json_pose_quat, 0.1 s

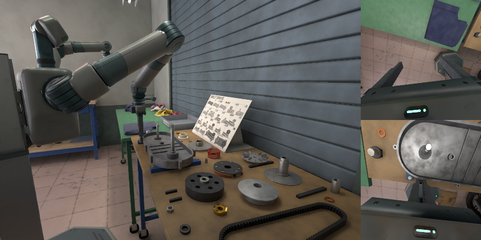R 440 -83 892, 0 0 -100, -39 -92 0, 11. L 537 522 1185, 0 0 -100, 0 -100 0, 128. Base. Camera -85 -962 1188, 67 71 -21, 73 -69 -1
{"right": {"position": [0.440, -0.083, 0.892], "rotation": [0.001, -0.980, 0.198, -0.001], "gripper": 0.011}, "left": {"position": [0.537, 0.522, 1.185], "rotation": [0.000, 1.000, 0.000, -0.001], "gripper": 0.128}, "base": [0.000, 0.000, 0.000]}

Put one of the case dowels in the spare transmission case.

{"right": {"position": [0.440, -0.083, 0.885], "gripper": 0.000}, "left": {"position": [0.538, 0.522, 1.185]}}
